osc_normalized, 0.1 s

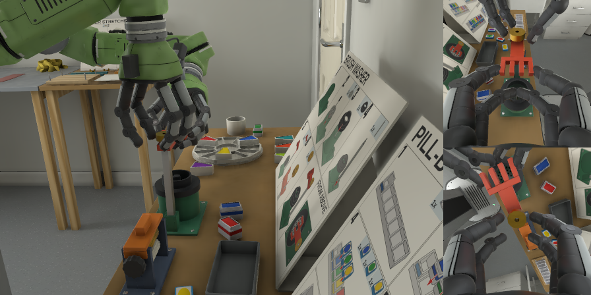R 422 -76 981, 0 0 -100, 93 -37 0, 37, tips 18 -26 147, 18 26 147, -18 25 147, -18 -25 147. L 428 19 946, -1 -87 -50, -100 1 -1, 43, tips 18 28 147, 18 -31 147, -18 -7 140, -18 6 140. Base. Camera 611 -721 1197, -13 93 -34, 99 12 -5

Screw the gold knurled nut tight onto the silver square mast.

[0.023, 0.001, -0.002, 0.000, 0.001, 0.321, 0.41, 0.000, 0.000, 0.000, 0.000, 0.000, 0.000, 0.000, 0.000, 0.000, 0.000, 0.000, 0.000, 0.000, 0.000, 0.000, 0.000, 0.000, 0.000, 0.56, 0.000, 0.000, 0.000, 0.000, 0.000, 0.000, 0.000, 0.000, 0.000, 0.000, 0.000, 0.000, 0.000, 0.000, 0.000]
